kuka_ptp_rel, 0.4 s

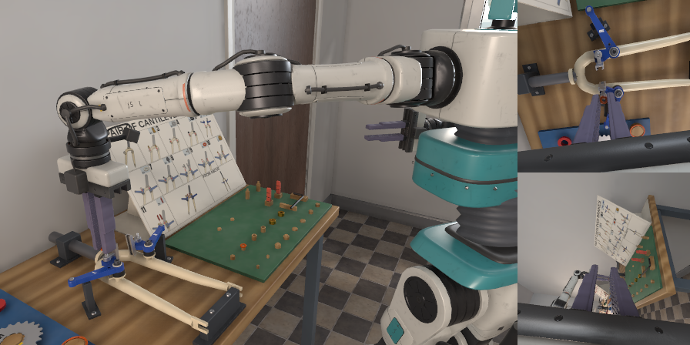R joints 32 45 -60 111 140 -27 -2, 390 50 198, 11 99 0, 0 0 -100, 22. L joints 80 104 -95 48 102 -80 -107, 141 806 114, 0 0 -100, -76 -65 0, 14. Torso joints 385. Base. Camera -550 754 513, 87 -32 -37, -34 -94 1

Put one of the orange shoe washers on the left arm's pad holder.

L: PTP_REL {A1 0.10, A2 -0.20, A3 -1.12, A4 -0.23, A5 0.71, A6 0.73, A7 -0.19}
L: GRIP(0.0)
